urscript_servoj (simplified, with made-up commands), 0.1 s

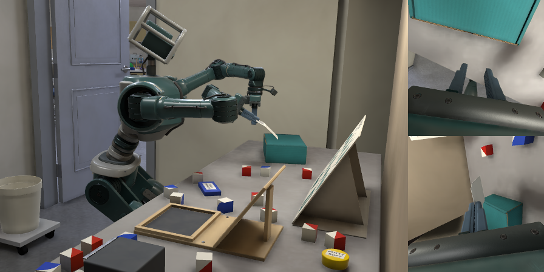R joints 92 17 -85 125 -147 108 6, 460 -9 961, 89 0 -46, -46 0 -89, 0. L joints 119 41 -108 101 112 -88 57, 453 181 923, 0 0 -100, 2 -100 0, 34. Torso joints 246. Base. Camera 443 -1685 1218, -11 97 -19, 99 12 3
right: servoj([1.6144, 0.2929, -1.4780, 2.1834, -2.5610, 1.8838, 0.0966])
right: rq_move(255)
left: servoj([2.0801, 0.7180, -1.8932, 1.7541, 1.9495, -1.5292, 0.9889])
left: rq_move(176)
set_torso([0.246])
set_base([0.000, 0.000, 0.0000])

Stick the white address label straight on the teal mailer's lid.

right: servoj([1.6147, 0.2928, -1.4778, 2.1843, -2.5609, 1.8848, 0.0970])
left: servoj([2.0805, 0.7183, -1.8930, 1.7551, 1.9496, -1.5292, 0.9897])
set_base([0.015, 0.033, 0.0019])
